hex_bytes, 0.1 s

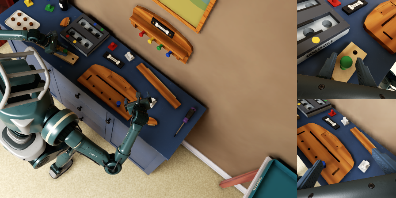R 167 1446 610, -1 64 77, 92 -29 26, 110. L -256 1604 953, 73 68 2, 2 0 -100, 43. Base. Camera 1671, 14 91 38, 99 -16 0

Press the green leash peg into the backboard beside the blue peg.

8008008008008008000007F67F980C7FD7FD80B9C5800800800
